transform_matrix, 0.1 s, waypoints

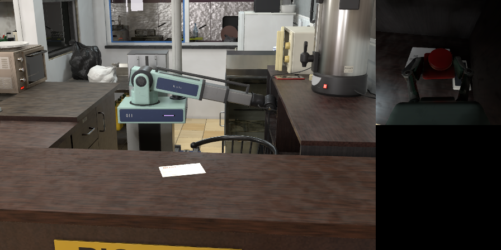R 43 862 129, -10 89 -44, 99 11 0, 69. Base. Camera 2226 312 784, -95 -4 -30, -4 100 -1
matrix: -0.050 0.994 -0.100 0.043 0.441 0.111 0.891 0.862 0.896 0.001 -0.443 0.129; gripper: 0.069
base: 0.000 0.000 0.000

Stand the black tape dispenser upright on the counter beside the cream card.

matrix: -0.046 0.994 -0.096 0.048 0.440 0.106 0.892 0.809 0.897 -0.001 -0.442 0.130; gripper: 0.060
